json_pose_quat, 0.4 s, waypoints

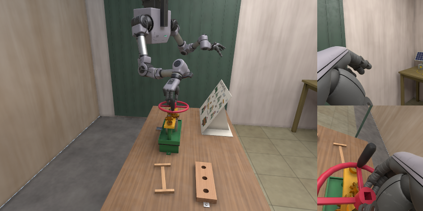R 482 -490 1049, 9 -5 -99, -6 -100 4, 24, tips 15 27 124, 22 67 126, 5 65 125, -12 43 55, -28 40 51. L 447 497 1250, 60 47 -65, 13 -86 -50, 96, tips 15 12 123, 26 -105 124, 5 -106 125, -16 -106 122, -40 -102 103. Base. Camera 985 -1386 1429, -52 77 -36, 83 56 0
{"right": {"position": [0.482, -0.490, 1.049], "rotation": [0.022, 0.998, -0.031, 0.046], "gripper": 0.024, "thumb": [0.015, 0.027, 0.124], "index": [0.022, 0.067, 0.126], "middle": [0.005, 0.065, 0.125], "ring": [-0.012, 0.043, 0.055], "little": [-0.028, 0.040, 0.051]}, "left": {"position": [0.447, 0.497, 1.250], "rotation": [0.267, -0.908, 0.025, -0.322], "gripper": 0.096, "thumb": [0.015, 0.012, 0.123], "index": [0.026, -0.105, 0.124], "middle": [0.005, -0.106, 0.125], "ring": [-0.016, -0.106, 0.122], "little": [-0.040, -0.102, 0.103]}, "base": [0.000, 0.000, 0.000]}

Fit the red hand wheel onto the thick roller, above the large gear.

{"right": {"position": [0.483, -0.491, 1.042], "rotation": [0.023, 0.998, -0.031, 0.050], "gripper": 0.009, "thumb": [0.020, 0.066, 0.106], "index": [0.020, 0.046, 0.118], "middle": [0.005, 0.045, 0.116], "ring": [-0.012, 0.043, 0.056], "little": [-0.027, 0.039, 0.052]}, "left": {"position": [0.448, 0.496, 1.250], "rotation": [0.267, -0.908, 0.025, -0.323]}}
